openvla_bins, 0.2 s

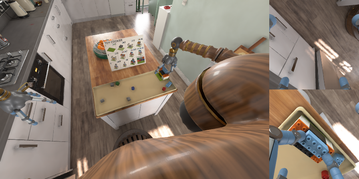R 318 -206 922, -1 52 85, 38 79 -48, 57, tips 0 -38 177, 116 0 177, 0 38 178, -115 0 177. L -684 131 625, 0 53 85, 91 -35 22, 195, tips 0 110 179, 110 0 179, 0 -110 179, -110 0 179. Camera 764, 0 -52 -85

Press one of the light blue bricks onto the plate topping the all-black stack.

128 129 130 128 129 128 54 128 128 128 128 128 128 128 128 128 128 128 128 128 128 128 128 128 128 255 128 128 128 128 128 128 128 128 128 128 128 128
